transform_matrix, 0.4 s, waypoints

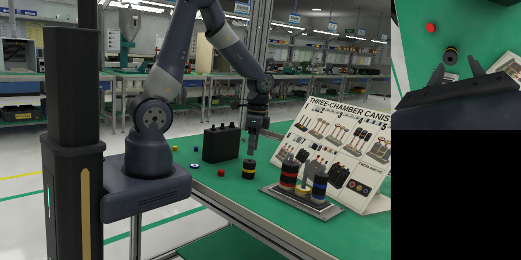R 388 -126 98, 0 0 -100, 87 50 0, 59. Base. Camera -428 -757 413, 64 73 -25, 76 -64 7
matrix: -0.501 0.865 -0.002 0.388 0.865 0.501 -0.004 -0.126 -0.003 -0.004 -1.000 0.098; gripper: 0.059
base: 0.000 0.000 0.000

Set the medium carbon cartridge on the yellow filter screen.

matrix: -0.501 0.866 -0.002 0.372 0.866 0.501 -0.005 -0.133 -0.003 -0.004 -1.000 0.098
base: 0.000 0.000 0.001
